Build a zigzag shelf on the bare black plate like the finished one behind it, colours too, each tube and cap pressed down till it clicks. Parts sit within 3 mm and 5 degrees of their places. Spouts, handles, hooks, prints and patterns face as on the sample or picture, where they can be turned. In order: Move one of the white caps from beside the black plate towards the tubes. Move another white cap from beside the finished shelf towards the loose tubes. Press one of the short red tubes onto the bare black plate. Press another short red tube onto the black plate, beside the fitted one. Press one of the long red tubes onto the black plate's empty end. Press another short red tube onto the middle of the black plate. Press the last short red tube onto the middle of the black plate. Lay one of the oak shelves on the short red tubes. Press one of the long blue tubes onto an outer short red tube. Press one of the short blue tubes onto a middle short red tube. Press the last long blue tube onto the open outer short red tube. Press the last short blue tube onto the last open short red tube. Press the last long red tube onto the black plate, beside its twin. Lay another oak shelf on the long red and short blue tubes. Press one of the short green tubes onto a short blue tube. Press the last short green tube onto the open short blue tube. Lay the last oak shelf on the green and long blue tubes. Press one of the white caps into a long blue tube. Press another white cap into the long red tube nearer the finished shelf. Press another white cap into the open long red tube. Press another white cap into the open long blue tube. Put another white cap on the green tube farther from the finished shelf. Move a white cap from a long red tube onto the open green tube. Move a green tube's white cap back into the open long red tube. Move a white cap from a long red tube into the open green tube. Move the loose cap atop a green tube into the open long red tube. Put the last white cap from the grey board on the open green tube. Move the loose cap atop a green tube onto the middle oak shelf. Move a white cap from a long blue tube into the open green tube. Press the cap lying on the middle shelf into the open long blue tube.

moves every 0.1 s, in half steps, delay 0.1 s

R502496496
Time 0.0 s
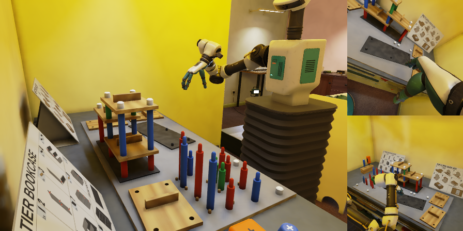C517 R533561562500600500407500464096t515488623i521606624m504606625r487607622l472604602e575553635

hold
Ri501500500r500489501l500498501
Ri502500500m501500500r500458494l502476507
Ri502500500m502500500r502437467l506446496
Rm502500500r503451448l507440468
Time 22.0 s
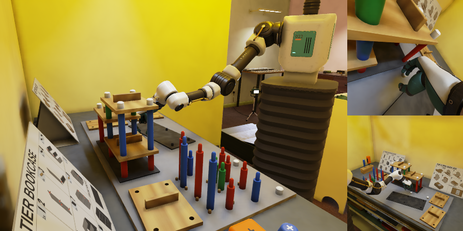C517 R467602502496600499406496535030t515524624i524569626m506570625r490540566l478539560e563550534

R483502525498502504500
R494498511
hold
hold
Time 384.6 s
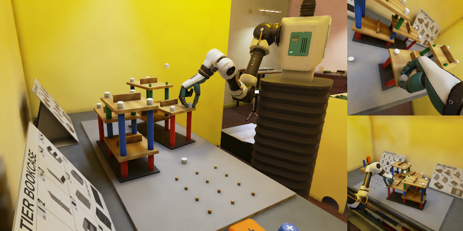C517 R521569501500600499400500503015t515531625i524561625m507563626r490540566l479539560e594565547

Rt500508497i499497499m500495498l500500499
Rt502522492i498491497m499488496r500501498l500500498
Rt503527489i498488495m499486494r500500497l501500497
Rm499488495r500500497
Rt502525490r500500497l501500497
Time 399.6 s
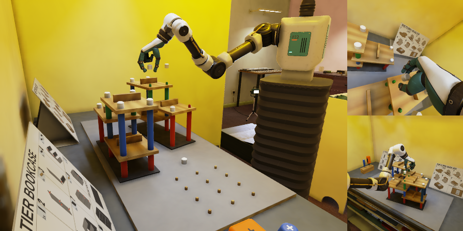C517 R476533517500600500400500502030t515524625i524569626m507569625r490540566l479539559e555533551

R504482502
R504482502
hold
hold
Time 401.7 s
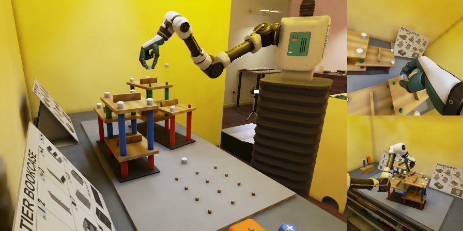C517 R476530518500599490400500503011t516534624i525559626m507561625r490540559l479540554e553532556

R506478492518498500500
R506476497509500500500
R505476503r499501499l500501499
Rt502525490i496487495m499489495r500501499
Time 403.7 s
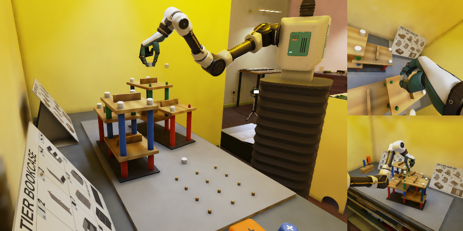C517 R476527518500600500400500503012t515533624i525559626m506561625r490541563l479539558e554529549

Rt503522492r500500497
Rt503522492r500500497l500500498
Rr500500497l500500498
Rl500501498
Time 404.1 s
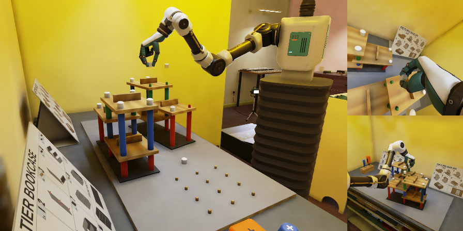C517 R476527518501600500400501502010t514534624i525558626m506561625r490541560l479540555e554529549

Rr500501498l500501498
R504490502
R504480502
R504470500t504522492r499501499l500501498
R507462499
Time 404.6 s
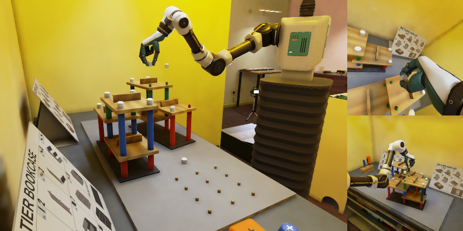C517 R476525518500600500400500502010t514534624i525558626m506561625r490541557l478541552e553528549

R514466494499498502500
R524484488
R539508482502496501500
R550534479502494501500m499490495r500501499
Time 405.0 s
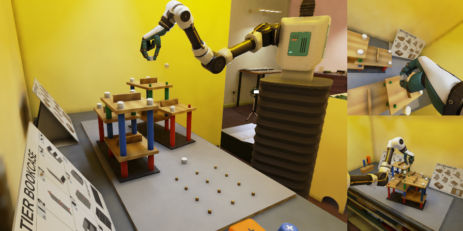C517 R479520516500600500400500502010t514534624i525558626m506561625r490542557l478542551e553526546

R557552473500492500500
R562562472500492500500
R568568474500494500500
R569568475500494500500
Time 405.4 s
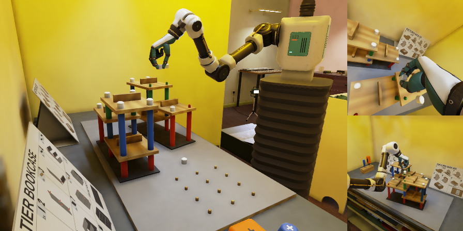C517 R490530511499600500400499496010t515534624i525558626m506560625r490543556l478542551e560538547

R570566478500492500500
R572568479500492500500
R572568479498492499500
R571566481497492501500
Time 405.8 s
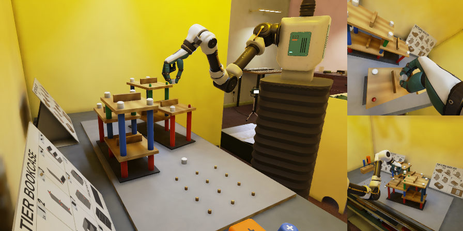C517 R504546506499600500400499491010t515534624i525558626m506560625r490543556l478542551e572552549

R566560482496492503500
R559554486495494504500
R546540490495496504500
R531526493496496503500
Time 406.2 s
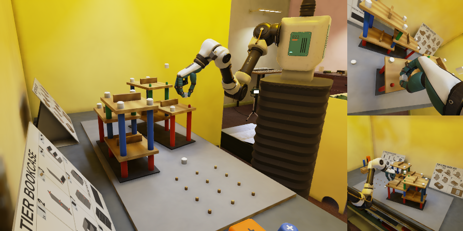C517 R518559502497600497401496486010t515534624i525558626m506560625r490543556l478542551e587563551

R518510496
hold
hold
R502498501
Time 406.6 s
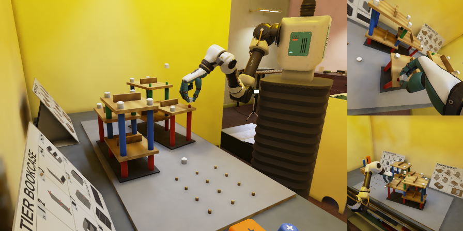C517 R522563502496600496401495484010t515534624i525558626m506560625r490543556l478542551e592566552

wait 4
R503496499
R501496498
R501498498
hold
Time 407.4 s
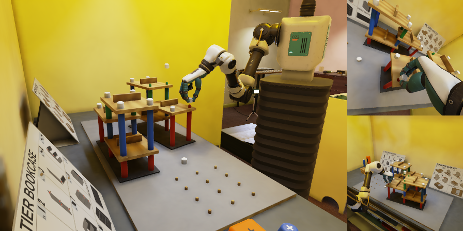C517 R522563501496600496401495484010t515534624i525558626m506560625r490543556l478542551e592566552

hold
hold
R503500499497500501500t504524491i496485494m500489495
R503506499t504525490
R503512499497500501500
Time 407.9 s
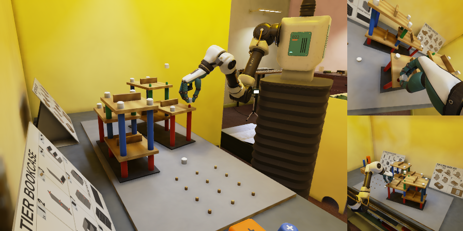C517 R521564501496600495401495484010t515534624i525558626m506560625r490543556l478542551e592566552

R503514499
R503514499
R503512499
hold
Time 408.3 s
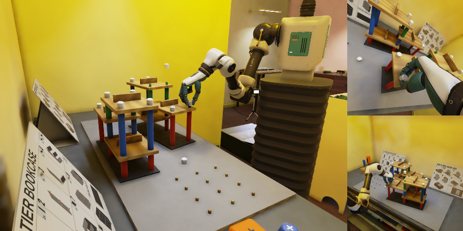C517 R521567501495600494401495485010t514534624i525558626m506560625r490543556l478542551e594567554

R503500499
hold
hold
R503498499t502513496i498492497m500494497
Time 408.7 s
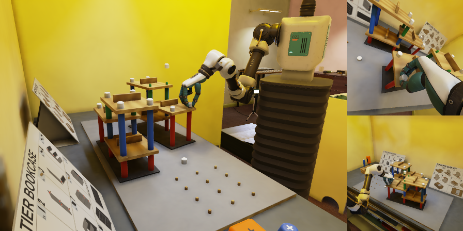C517 R521569501496600494401495485010t514534624i525558626m506560625r490543556l478542551e594567554

R503500499t500499500i500499500m500499500
Rt500498500i500502500m500502500
R503494499t500497500i500504500m500504500
R501480498506500497500t501495500i499510499m500507500r500499502l500499501
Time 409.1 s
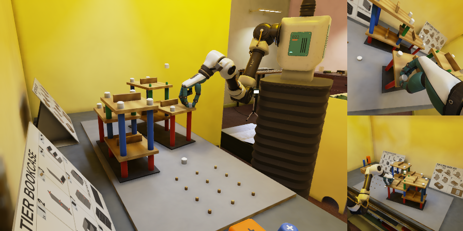C517 R521569501496600494401495485014t514531624i525560626m506562625r490543556l478542551e594567555

R499466497512500490500t502506498i498495498m500498499r500497510l501497509
R501470498t503521494i497485496m500490497r500498507l501498507
R504484500504500497500t504532488i497479494m500483494r500500502l501500502
Rt499498502i501498501m500498501r500500503l500500502
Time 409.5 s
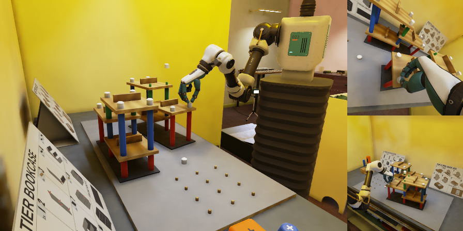C517 R521564501500600499401500484000t516542621i523553623m506558623r490540563l479539558e591564550

Rt499492504i501500502m500501503
Rt499494503i500498501m500501503
Rt500501501i500496500m500497501
R504502500t500504501i500497500m500496501
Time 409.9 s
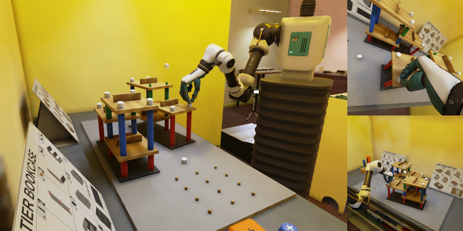C517 R522564501500600500401500484001t515538624i524552625m506556625r490540566l478539559e591564549

R504508500m500495500
R504518500t501508498i499496499m500497499r500500499
R504528500t502521491i497490496m499491496r500500497l501501498
R504534500t503527487i495485494m499490495
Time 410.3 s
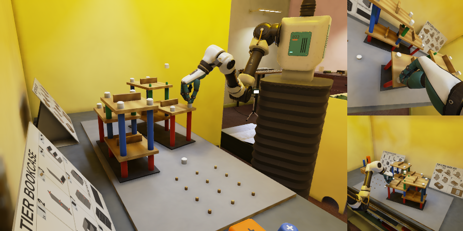C517 R521565501499600499401499485000t515541625i524551626m506550624r490540566l478539559e591565550

R504540502t503521491i496487495m500493497r500500497l501500497
R500540504t503514495i499489496m501496499r500500497l500500498
Rt503508497i503491497m501499500l500500498
Rt501506498i501495498m500500501r500501499
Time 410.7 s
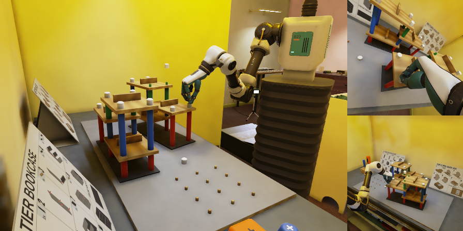C517 R522565500498600498401497484000t514543624i523549625m506549623r490540562l479540556e592565551

R500538504t501506498
R501524503505500496500t500501499i500501500m500505502r500500501l500500501
R501510503t500492500i501510501m500512502r500500502l500500502
R498500504t500486500i500515500m501516502r500499505
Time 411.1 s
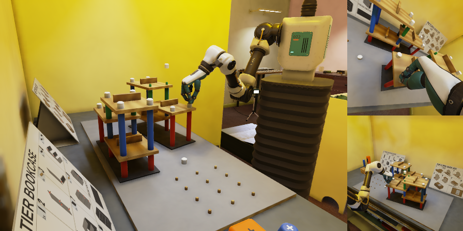C517 R522565501499600499401499485000t515542624i524549625m506549623r490541562l479540556e591565550

R496494503t499484501i500512499m500517503r500499503l500500502
R499492502t499487501i499513499m500515503r500500502l500500502
Rt500496500i499506500m500506501
Rm500500501
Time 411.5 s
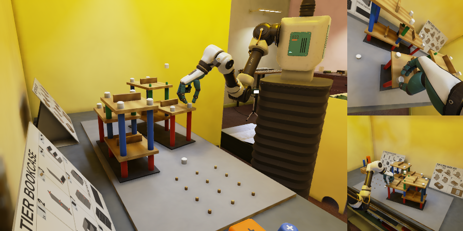C517 R521565501500600500401500485025t515526624i524565625m506568625r490540565l478540558e590564550

R505498498m500498500l501500501
R503504499
R502508501
R502506501
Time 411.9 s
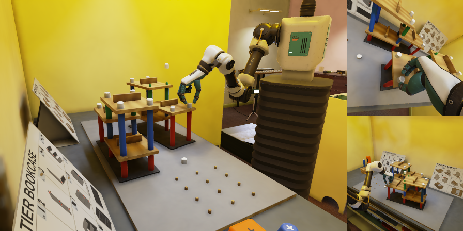C517 R521566501500600500401500484025t515527624i523567625m506567625r490540566l479540559e591565550

hold
hold
hold
R504504500
R504510500t500504501i500495501m500495500
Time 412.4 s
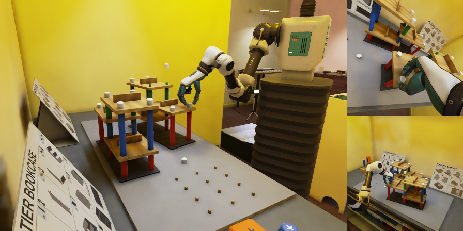C517 R521566501500600500401500484025t515527624i523567625m506567625r490540566l479540559e591565550

R502508501t500509501i500491501
R502502501t500504500i500495500m500495500
Rt500500499i500495500m500495500
Rt501511496i499494498m500496498r500500499l500500499
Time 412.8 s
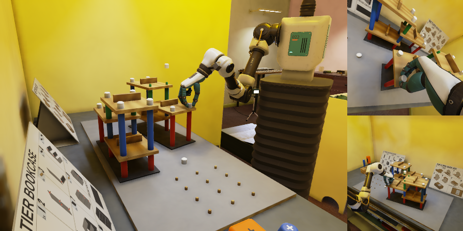C517 R521568501500600500401500484016t515530625i523561626m506562626r490540566l479540559e592566551

Rt502522493i499489496m500492496r500500497l500500497
Rt502524492i498489495m499492495
Rt502524492i498489496m499491496r500500497l501500497
R503494499r500500497
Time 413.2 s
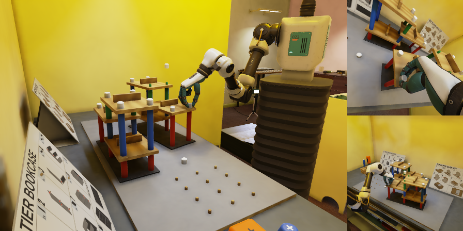C517 R521569501500600500401500484011t515533624i524559625m506560624r490540563l479540557e592566551

R502492501t502522492l501501498
R502490501t502521492r500500497l500500498
hold
Rt502522492r500501497l500500498
